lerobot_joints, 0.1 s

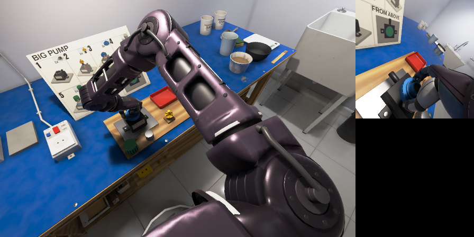R joints 104 11 -135 85 87 -80 146, 539 -127 95, 0 0 -100, 25 -97 0, 49, tips 13 10 105, 20 72 105, 5 72 105, -8 33 53, -18 33 48. Torso joints 627. Base. Camera 111 -45 579, 48 -36 -80, -60 -80 0
{"j1.pos": 103.7, "j2.pos": 11.3, "j3.pos": -135.3, "j4.pos": 84.7, "j5.pos": 86.6, "j6.pos": -79.8, "j7.pos": 146.4, "grip.pos": 61, "thumb_x.pos": 12.9, "thumb_y.pos": 10.3, "thumb_z.pos": 104.8, "index_x.pos": 19.7, "index_y.pos": 71.7, "index_z.pos": 105.4, "middle_x.pos": 5.0, "middle_y.pos": 72.2, "middle_z.pos": 104.9, "ring_x.pos": -8.2, "ring_y.pos": 33.5, "ring_z.pos": 53.2, "little_x.pos": -17.9, "little_y.pos": 32.6, "little_z.pos": 48.0, "t1.pos": 626.6, "forward.pos": 0.0, "left.pos": 0.0, "turn_left.pos": 0.0}

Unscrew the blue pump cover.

{"j1.pos": 106.6, "j2.pos": 15.6, "j3.pos": -137.4, "j4.pos": 95.5, "j5.pos": 73.3, "j6.pos": -71.3, "j7.pos": 137.5, "grip.pos": 42, "thumb_x.pos": 16.9, "thumb_y.pos": 52.3, "thumb_z.pos": 88.8, "index_x.pos": 17.9, "index_y.pos": 45.2, "index_z.pos": 99.6, "middle_x.pos": 5.0, "middle_y.pos": 45.5, "middle_z.pos": 97.1, "ring_x.pos": -8.2, "ring_y.pos": 33.5, "ring_z.pos": 51.2, "little_x.pos": -17.0, "little_y.pos": 33.7, "little_z.pos": 46.4, "t1.pos": 626.6, "forward.pos": -0.1, "left.pos": 0.0, "turn_left.pos": 0.0}
